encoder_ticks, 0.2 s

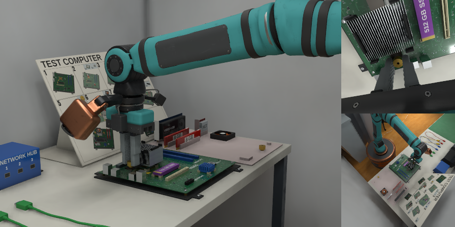R joints -26 13 90 0 77 -88, 709 322 46, -1 0 -100, -91 -40 1, 17. Camera -272 720 388, 87 -45 -22, -46 -89 -1
1748,2196,3075,2050,2922,1052,17

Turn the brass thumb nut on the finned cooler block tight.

1748,2194,3078,2048,2916,1405,0
